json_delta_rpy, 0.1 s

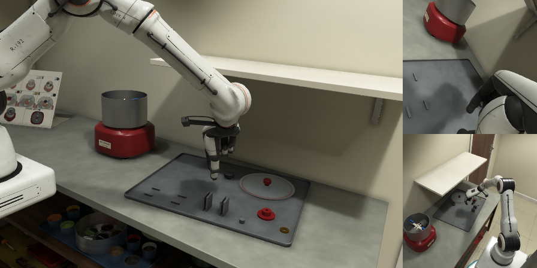R 550 -367 918, 6 -2 -100, 77 64 3, 20, tips 21 37 177, 22 96 178, 8 61 105, -14 57 93, -31 55 85. Base. Camera -279 -826 1355, 81 49 -32, 54 -84 5

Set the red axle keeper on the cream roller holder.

{"arm": {"position": {"x": 3.1, "y": -22.6, "z": -7.1}, "rotation": {"roll": 0.3, "pitch": 0.3, "yaw": -1.8}}}
